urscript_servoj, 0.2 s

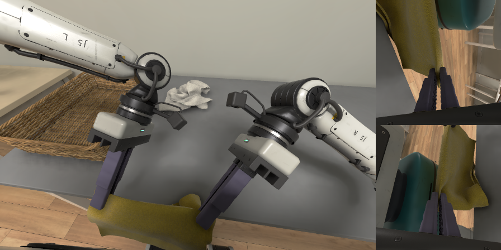R joints 59 37 -52 125 -57 86 12, 204 -17 883, -59 55 -59, 70 -2 -72, 4. L joints 127 23 -127 113 -29 97 -34, 214 180 883, -68 31 -67, -69 2 72, 8. Torso joints 199. Base. Head 6 46. Camera 150 8 1169, 69 7 -72, 10 -100 0
servoj([1.0273, 0.6398, -0.9105, 2.1762, -0.9945, 1.4977, 0.2139]) # right
rq_move(246) # right
servoj([2.2225, 0.4083, -2.2084, 1.9760, -0.5111, 1.7000, -0.5947]) # left
rq_move(240) # left
set_torso([0.199])
set_base([0.000, 0.000, 0.0000])
set_head([0.0986, 0.7989])

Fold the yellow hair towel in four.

servoj([0.9811, 0.6538, -0.9350, 2.1830, -1.0369, 1.4865, 0.1764]) # right
rq_move(255) # right
servoj([2.1785, 0.4017, -2.2232, 1.9872, -0.5468, 1.6553, -0.5912]) # left
rq_move(246) # left
set_base([0.000, 0.000, 0.0002])
